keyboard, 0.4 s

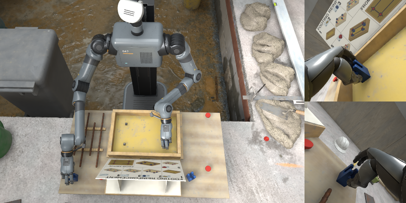R -486 1370 211, -12 91 -39, 10 -38 -92, 58, tips 17 9 124, 27 84 125, 6 84 124, -13 40 66. L 62 1372 407, 13 93 -34, 5 34 94, 41, tips 16 -18 124, 26 -75 125, 6 -75 125, -14 -42 56. Base. Camera 1609, -1 89 45, 100 1 0

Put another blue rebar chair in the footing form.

R> f15 x28 thumb 0 13 0 index -1 -16 0 middle 0 -15 0 L> d1 r34 z14 thumb 1 5 0 index 1 -6 0 middle 0 -5 0 ring 0 2 9
